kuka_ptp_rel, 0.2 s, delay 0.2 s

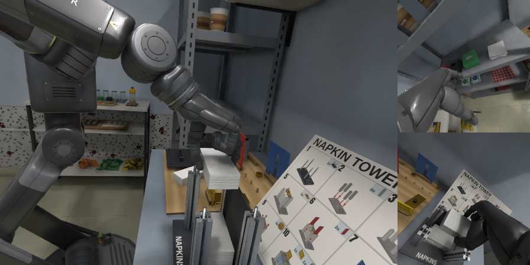R joints 56 132 -75 125 79 -25 31, 254 -557 229, 13 -5 -99, 93 -33 14, 32, tips 15 13 124, 15 76 125, 6 45 62, -10 43 56, -22 42 51. L joints -7 89 50 116 92 -95 25, 339 426 400, 0 0 -100, -100 0 0, 96, tips 15 12 123, 21 -106 124, 4 -106 125, -13 -107 122, -28 -104 102. Torso joints 337. Base. Camera 39 -859 399, 46 83 -30, 88 -46 9

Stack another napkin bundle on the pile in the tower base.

R: PTP_REL {A1 0.01, A2 -0.05, A3 -0.01, A4 -0.05, A5 0.02, A6 -0.02, A7 -0.03}
R: GRIP(16.9)
L: PTP_REL {A1 -0.02, A2 0.06, A3 -0.03, A4 0.00, A5 0.01, A6 0.05, A7 0.03}
